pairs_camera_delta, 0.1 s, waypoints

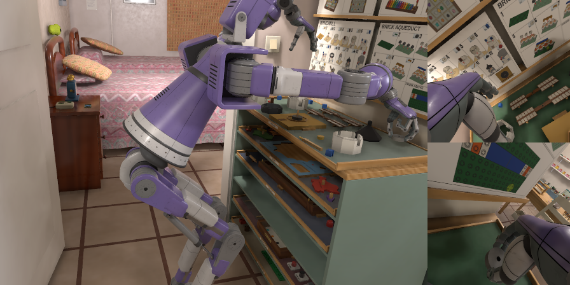R 663 -25 1240, -5 94 33, 80 23 -55, 35, tips 15 21 124, 24 70 125, 6 72 125, -10 41 59. L 393 -413 1523, -5 94 35, -95 6 -30, 96, tips 15 12 123, 21 -106 124, 4 -106 125, -13 -107 122. Base. Camera 1235, 5 -94 -35

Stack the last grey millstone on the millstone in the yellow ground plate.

R: position x=-29 y=-11 z=+9 rotation rx=-0.1 ry=-5.1 rz=-0.8 grip=-15 thumb thumb_x=+1 thumb_y=+15 thumb_z=-3 index index_x=-1 index_y=-7 index_z=-1 middle middle_x=+0 middle_y=-8 middle_z=-2 ring ring_x=+0 ring_y=+1 ring_z=-1 | L: position x=+0 y=+0 z=+0 | base forward=-1 left=+0 turn_left=+0.0
